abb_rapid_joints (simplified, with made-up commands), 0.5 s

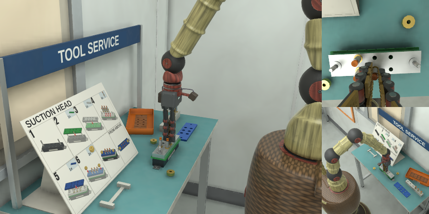R joints 7 9 41 99 1 31 -14, 510 -61 85, 0 1 -100, 11 -99 -1, 9. Torso joints 251. Base. Camera 45 985 605, 41 -85 -34, -90 -44 3
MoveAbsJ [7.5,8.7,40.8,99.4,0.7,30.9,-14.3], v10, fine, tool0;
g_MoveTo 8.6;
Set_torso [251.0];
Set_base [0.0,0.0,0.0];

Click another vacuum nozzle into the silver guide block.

MoveAbsJ [7.6,8.6,40.8,99.5,1.1,30.8,-14.7], v10, fine, tool0;
g_MoveTo 20.7;
Set_base [0.0,-0.1,0.0];
